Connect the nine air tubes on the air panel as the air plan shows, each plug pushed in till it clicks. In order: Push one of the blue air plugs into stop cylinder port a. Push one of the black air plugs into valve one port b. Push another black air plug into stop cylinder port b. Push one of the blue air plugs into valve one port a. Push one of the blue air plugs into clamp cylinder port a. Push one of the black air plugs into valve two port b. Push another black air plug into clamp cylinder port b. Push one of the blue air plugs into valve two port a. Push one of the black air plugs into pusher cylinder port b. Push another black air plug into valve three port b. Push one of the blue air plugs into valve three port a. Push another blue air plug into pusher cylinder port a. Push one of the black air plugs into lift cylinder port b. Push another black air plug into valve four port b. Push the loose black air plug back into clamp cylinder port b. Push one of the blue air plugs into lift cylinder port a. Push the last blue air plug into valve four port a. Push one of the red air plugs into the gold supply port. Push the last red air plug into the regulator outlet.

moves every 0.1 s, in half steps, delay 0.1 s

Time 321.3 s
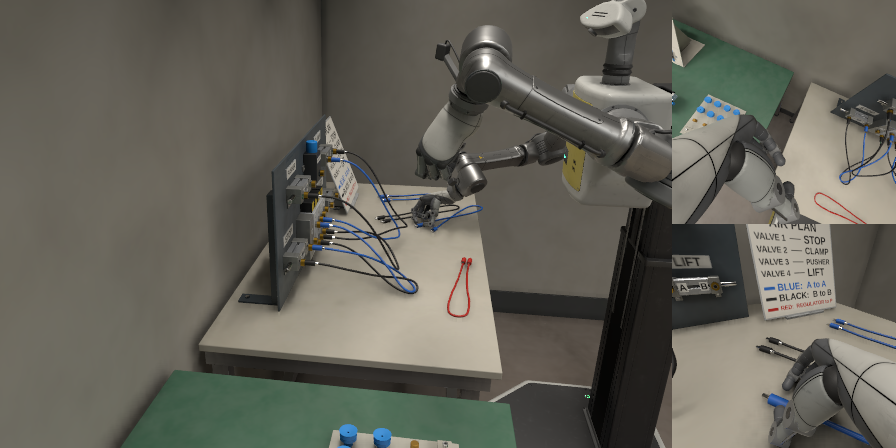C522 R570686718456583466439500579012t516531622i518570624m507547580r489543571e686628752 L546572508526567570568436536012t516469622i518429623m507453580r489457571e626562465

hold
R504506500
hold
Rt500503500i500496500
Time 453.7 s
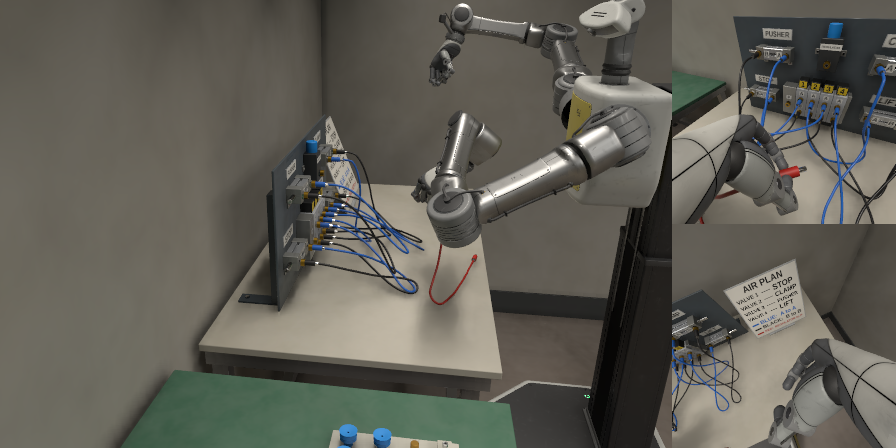C522 R589571755500566425449564557012t516531622i518571624m507547580r489543571e687540763 L559634638481584550582486556000t518462621i520439623m507451568r489454560e557599551

L460470481499440496500t503474488e470366550
L460474481499440496500t503474488e485396549
L456482485500442496500t503474488e492420540
L450490487500446496500t503474488e496438534
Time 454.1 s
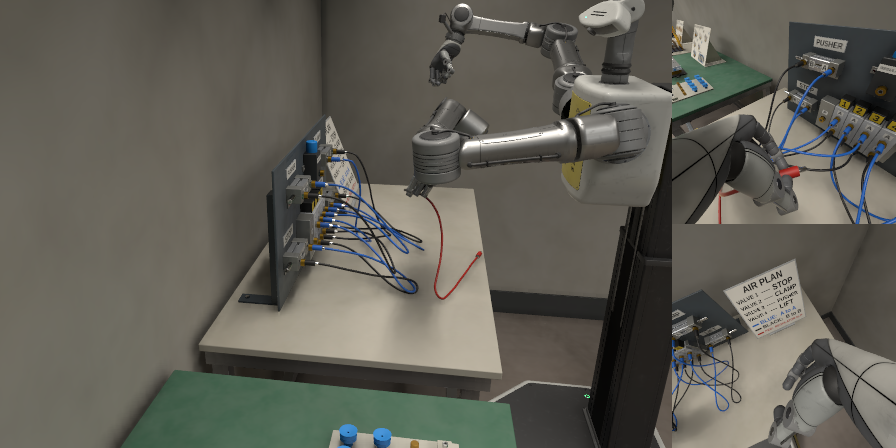C522 R590571755500566425449564557012t516531622i518571624m507547580r489543571e688540763 L548628634462585537547483587000t518462621i520439623m507451568r489454560e553576560

Re491502504 L438500490499452498500t503474488e500448528
L429512489499462498500t503474488e500458523
L420524488500474500500t503474488e501458515
L416540481500486500500t503474488e502464510
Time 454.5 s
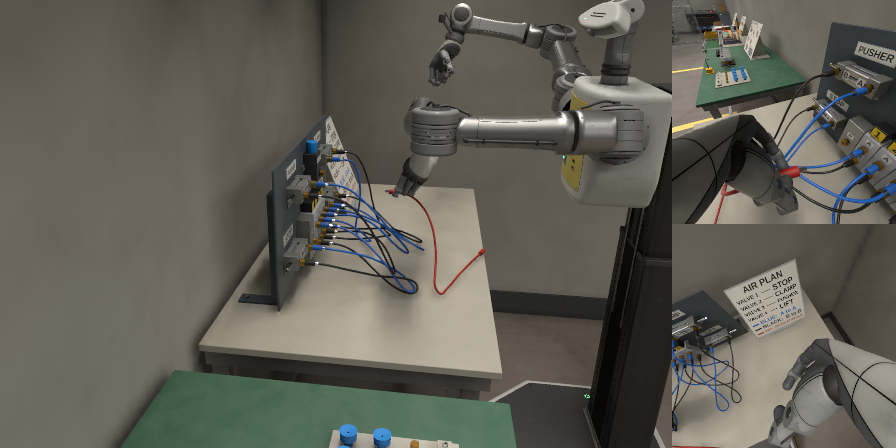C522 R589571755500566425449564557012t516531622i518571624m507547580r489543571e687540763 L535630632455586525521483596000t518462621i520439623m507451568r489454560e553566564

L413546476t503474488e500486496
L418554470t503474488
L425562462t503473487i505526482
L430568456t503473487
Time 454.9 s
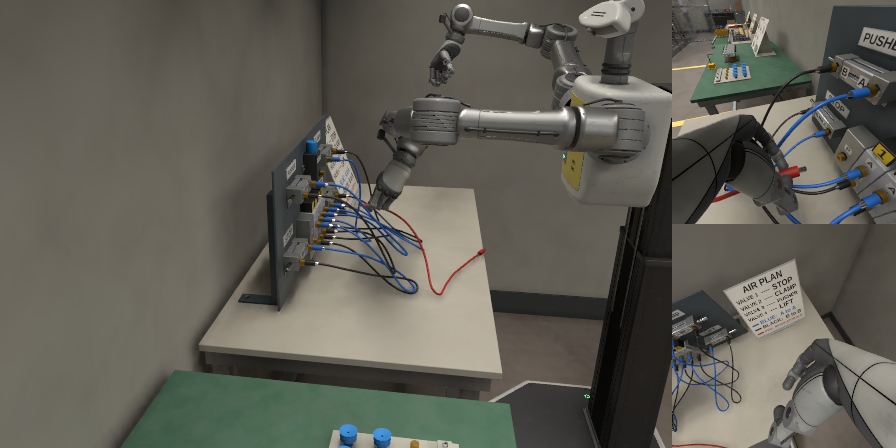C522 R589571755500566425449564557012t516531622i518571624m507547580r489543571e688540763 L518641628454586523517483597000t518462621i520439623m507451568r489454560e553567562

L434566461t503473487
L441562474t503473487
L449556490t503473487
L454546503t503473487
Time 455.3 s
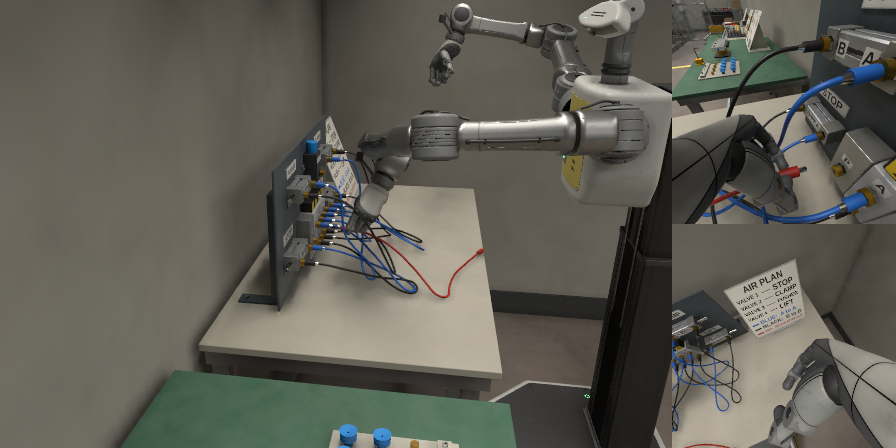C522 R590571754500567425449564557012t516531622i518571624m507547580r489543571e688540763 L504654622454586523517483597000t518462621i520440623m507451568r489454560e553575561

L466534511t503473487
L478522515t503473487
L488514513t503473487
L494508507t503473487
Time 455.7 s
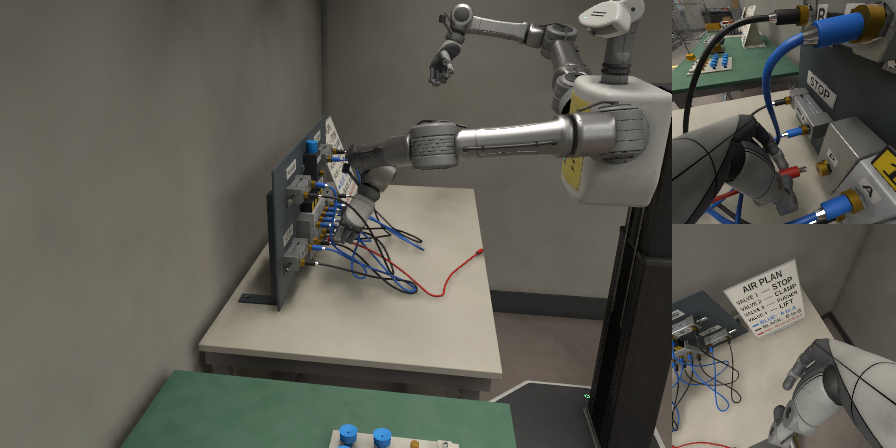C522 R590571755500566425449564557012t516531622i518571624m507547580r489543571e688540763 L497660624454586523517484597000t518462621i520440623m507451568r489454560e553579566

L497504503t503473487
Lt503473487
L501502497502500499500t503473487
Lt503473487
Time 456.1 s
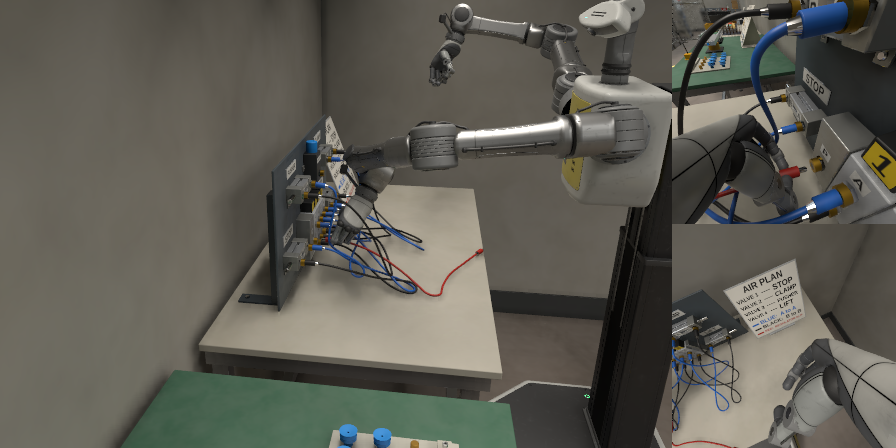C522 R590571755500566425449564557012t516531622i518571624m507547580r489543571e687540763 L496661625454586523517483597000t518462621i520439623m507451568r489454560e553580567

Lt503473487
Lt503473487
L499502498t503473487
L495502498t503473487
L492504497t503473487
L490504497t503473487
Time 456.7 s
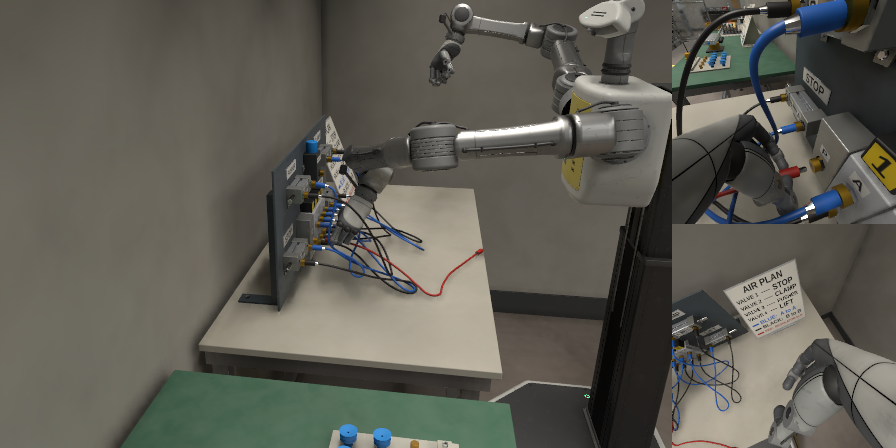C522 R590571755500566425449564557012t516531622i518571624m507547580r489543571e687540763 L495661625454586523517483597000t518462621i520440623m507451568r489454560e554580568

L490504497t503473487
L491502499t503473487
L493502498t503473487
L494502500t503473487
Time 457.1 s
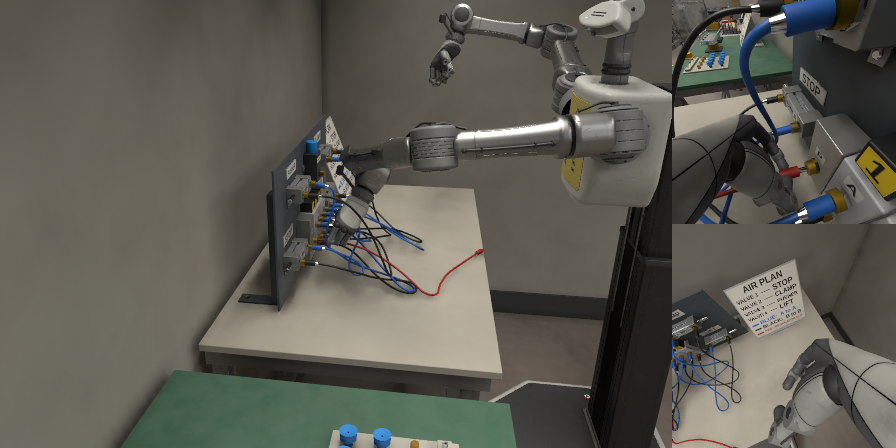C522 R590571755500566425449564557012t516531622i518571624m507547580r489543571e687540763 L493661625454586523517483597000t518462621i520439623m507451568r489454560e554581569

Lt503473487
Lt503473487
Lt503473487
Lt503473487
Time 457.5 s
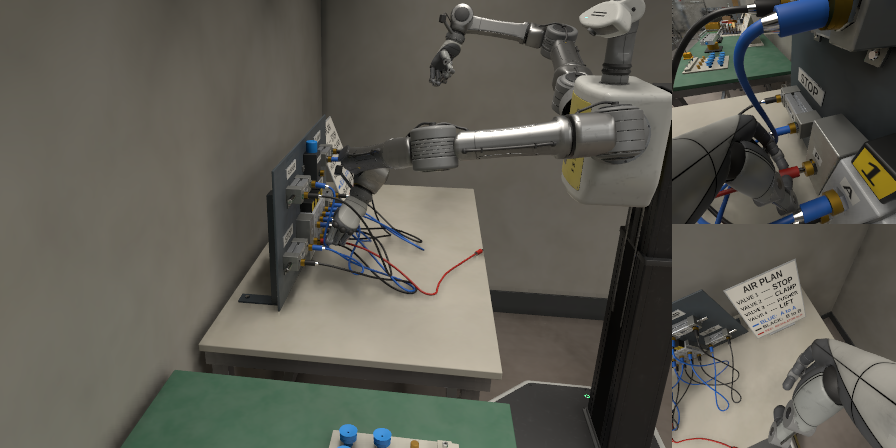C522 R590571755500566425449564557012t516531622i518571624m507547580r489543571e687540763 L492662625453586523517483597000t518462621i520439623m507451568r489454560e554581569

Lt503473487
L497502499t503473487
Lt503473487
L494502500t503473487
L490502502t503473487
L485502501t503473487
L484502502t503473487
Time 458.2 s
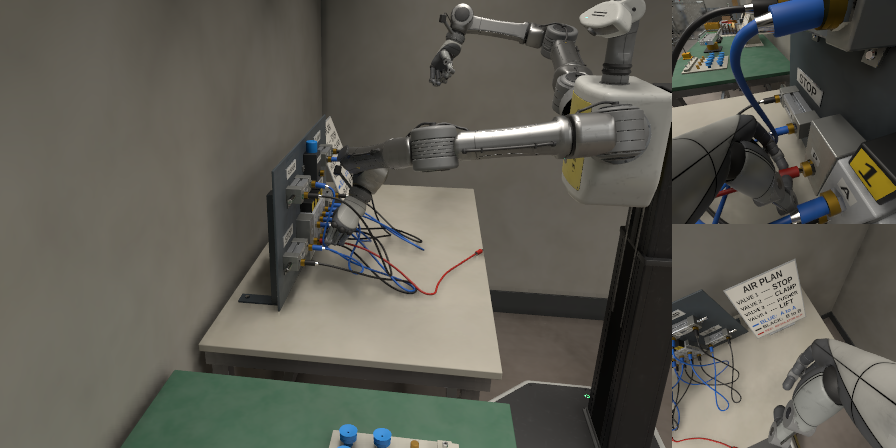C522 R590571754500566425449564557012t516531622i518571624m507547580r489543571e687540763 L491662626454586523517483597000t518462621i520439623m507451568r489454560e554581570

L481502501t503473488
L481502501t503473488i505526483
L481502501t503473488
L481502501t503473488
